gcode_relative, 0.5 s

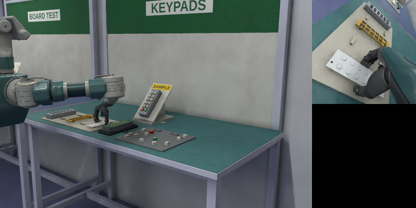R 532 -65 841, 0 2 -100, 1 100 2, 52, tips 15 12 124, 24 79 126, 6 79 125, -10 40 66, -22 39 59. Base. Camera -648 -1428 1300, 76 63 -20, 64 -77 0

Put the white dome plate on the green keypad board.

G91 G1 X0.0 Y0.0 Z0.0 A0.0 B0.0 C0.0 S32.6
M100 (thumb) 0.2 -0.4 0.2
M100 (index) 0.1 -3.0 0.1
M100 (middle) 0.0 -2.0 0.2
